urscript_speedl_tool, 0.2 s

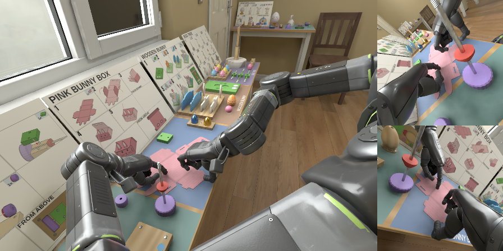R 6 460 434, -8 99 5, -84 -10 53, 30, tips 16 16 107, 16 78 107, 6 44 74, -10 40 66, -21 39 59. L -139 472 411, 7 99 10, -57 12 -81, 0, tips 33 -78 95, 30 -112 121, 5 -41 64, -10 -38 59, -22 -38 54. Base. Camera 473, -2 54 84, 100 4 0

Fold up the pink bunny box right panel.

speedl(in_tool([0.000, 0.000, 0.000, 0.00, 0.00, 0.00]), a=5) # right
rq_move(175) # right
set_thumb([0.000, 0.000, 0.000]) # right
set_index([0.000, 0.000, 0.000]) # right
set_middle([0.000, 0.000, 0.000]) # right
set_ring([0.000, 0.000, 0.000]) # right
set_little([0.000, 0.000, 0.000]) # right
speedl(in_tool([-0.056, -0.009, 0.002, 0.00, 0.00, 0.00]), a=5) # left
rq_move(253) # left
set_thumb([0.000, 0.000, 0.000]) # left
set_index([0.003, 0.005, 0.001]) # left
set_middle([0.000, 0.000, 0.000]) # left
set_ring([0.000, 0.000, 0.000]) # left
set_little([0.000, 0.000, 0.000]) # left
set_base([0.000, 0.000, 0.00])
